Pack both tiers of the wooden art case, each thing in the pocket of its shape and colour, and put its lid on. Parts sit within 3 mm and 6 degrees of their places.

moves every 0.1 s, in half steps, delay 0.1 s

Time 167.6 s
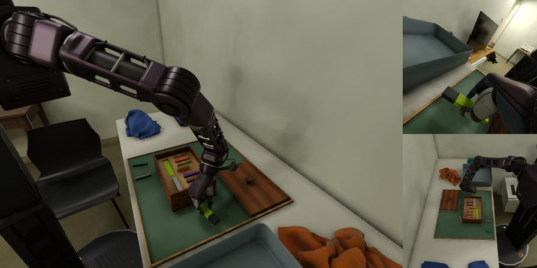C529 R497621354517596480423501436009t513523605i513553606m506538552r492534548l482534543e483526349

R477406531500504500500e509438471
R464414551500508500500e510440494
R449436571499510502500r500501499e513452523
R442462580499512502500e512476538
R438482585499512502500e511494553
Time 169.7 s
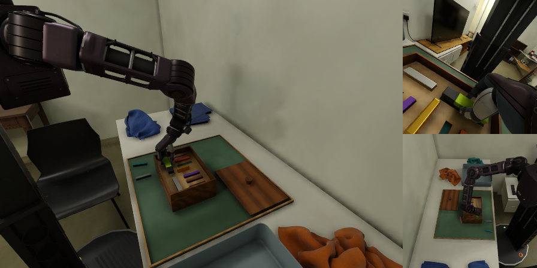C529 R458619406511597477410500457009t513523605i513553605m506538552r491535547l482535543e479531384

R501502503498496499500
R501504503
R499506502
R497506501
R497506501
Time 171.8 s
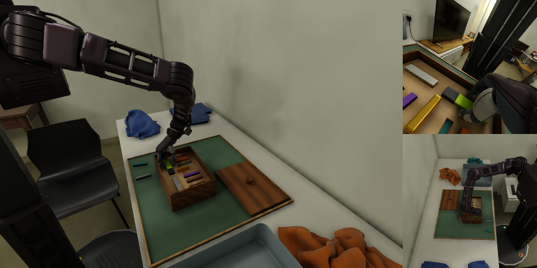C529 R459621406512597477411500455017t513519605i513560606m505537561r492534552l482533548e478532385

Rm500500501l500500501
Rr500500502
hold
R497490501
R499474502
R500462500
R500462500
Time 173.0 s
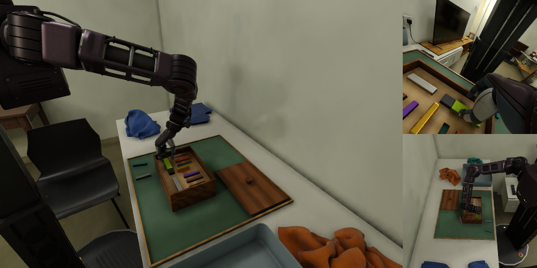C529 R459613406512597477411500455017t513519605i513560606m505537562r492534555l481534549e481527383

R476474512504504502500t500479500i500521500
R456468524507508504500e506480501
R437470535511512506500e503484506
R418480545515516506500e499496511
R411492548517518507500e493510514
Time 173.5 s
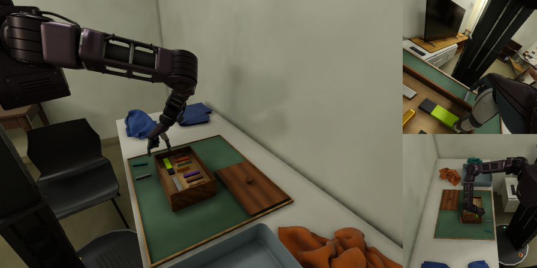C529 R447607413507598483407500462048t513498605i513580606m505537562r492534555l481534549e481524384

R407512548519518508500e486522522
R410528548519516508500
R419552543515516506500
R429570537513514505500
R448582527512510504500
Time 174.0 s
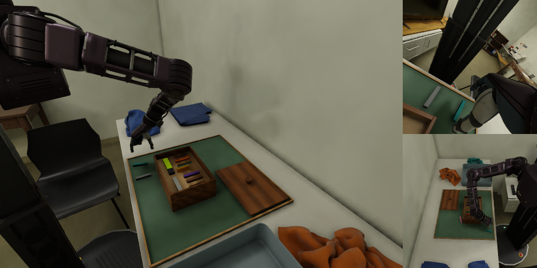C529 R427615424501600495403500475048t513498605i513580606m505537562r492534555l481534549e477531389

R466582518509506500500
R482568509504504500500
R492546503e481526506
R498522499
hold
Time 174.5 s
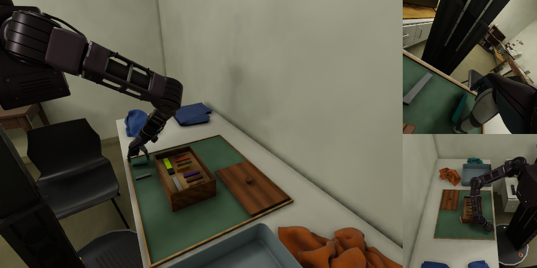C529 R421631427500600499402499479048t513498605i513580606m505537562r492534555l481534549e469544393

hold
hold
R497512501
R497522501501498498500
R497522501
R497516501
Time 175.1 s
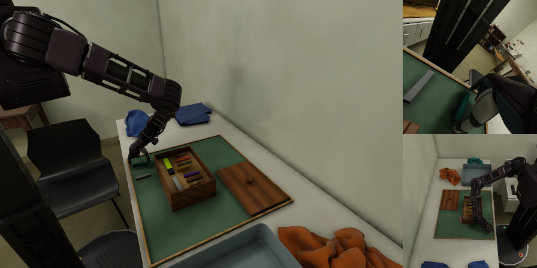C529 R421634427500600500402500478048t513498605i513580606m505537562r492534555l481534549e467546393

hold
hold
hold
R500500500t500504500i500496500l501499501
R500500500500502500500
Rt500504500
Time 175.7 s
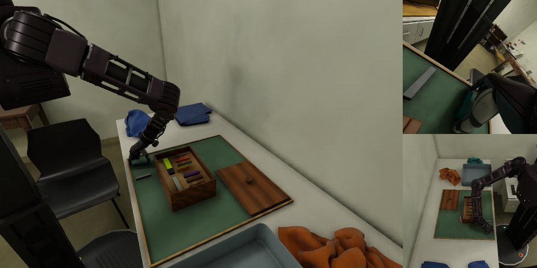C529 R421635427500600500403500478047t513499605i513579606m505537562r492534555l482533550e466547393

Rt500503500i500497500
Rt500504500i500496500
Rt500502500i500498500
Rt500507500i500494500m500500498r500500499l500500499
Rt500512500i500488500m500500497r500500497l500500498
Rt500513500i501487500l501500498
Rt500515500i501485500m500500497l501500498
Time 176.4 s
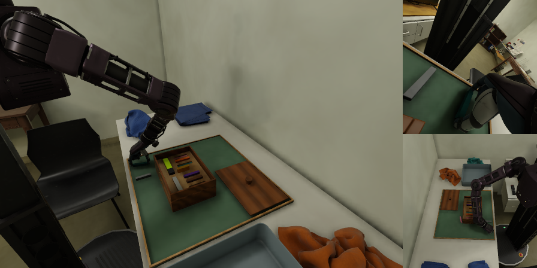C529 R421635427500600500402500479040t513503605i512575605m505537560r492534554l482533549e467547393

Rr500500498l501500498
Rm500500497r500500498
Rr500500498l500500498
hold
Rm500500498r500500498l500500498
hold
R498498499
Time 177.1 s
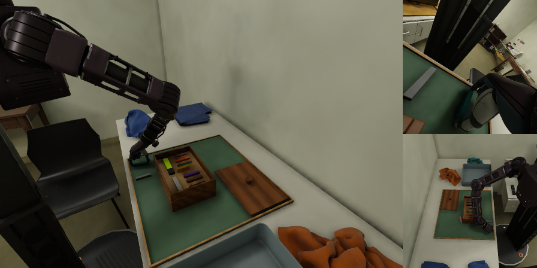C529 R421635427500600500402500479040t512503605i513575606m505537555r492534549l482533545e467547393

R498486499t502515500m500500498r500501498l500501499
R500470500
R508444497500498500500
R517424493e540444487
R538410488500496500500e547434475
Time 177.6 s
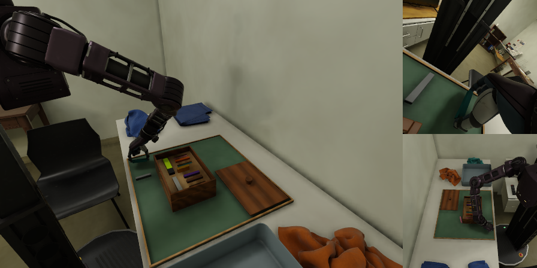C529 R423627427500600500402500478040t513503605i513575606m505537553r492535548l482534544e470543392

R555410481500492500500t500515500m500501499r499501499l500501499e545434465
R573420477500490500500e542438454
R584434474499490502500e535448451
R594456470499488502500e526462450
R600476469498486499500e518474457
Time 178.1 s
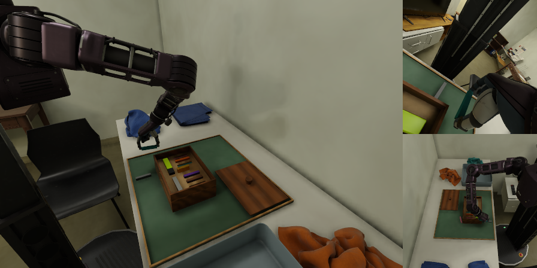C529 R440608422500600501404500471040t513503605i513575606m505538552r491536547l482535543e481527382

R601490467498486499500e511484465
R603498468498488499500e508490472
R600510469498488499500e503498481
R593524470500488500500e498510490
R572546474500490500500e492526507
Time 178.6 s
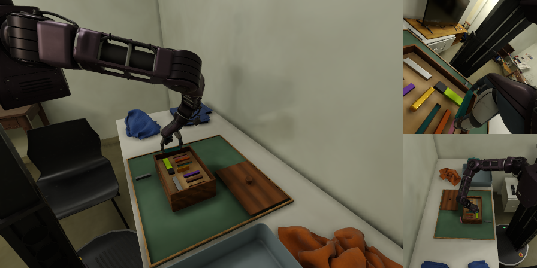C529 R468608413499600501408499460040t513503605i513575606m505538552r491536547l482535543e484524373

R551562484499494497500
R527560492499496497500
R508542497
R498522499
hold
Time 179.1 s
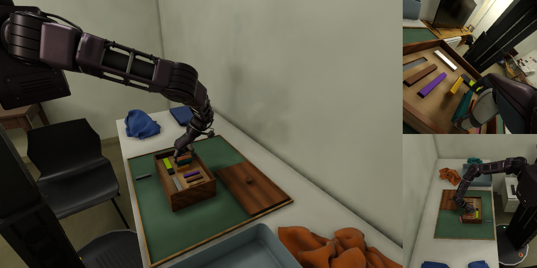C529 R475619411499600500410499457040t513503605i513575606m505538552r491536547l482535543e481531377

hold
hold
R499498502499500497500
R499500502499498497500
R498502504
R497506501
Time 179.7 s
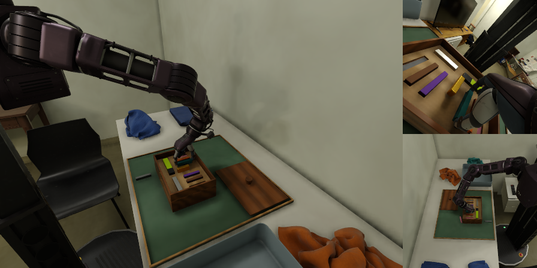C529 R475620411501600500410501456040t513503605i513575606m505538552r491536547l482535543e480532378

R497506501
R497508501
hold
R498502499
R498500499
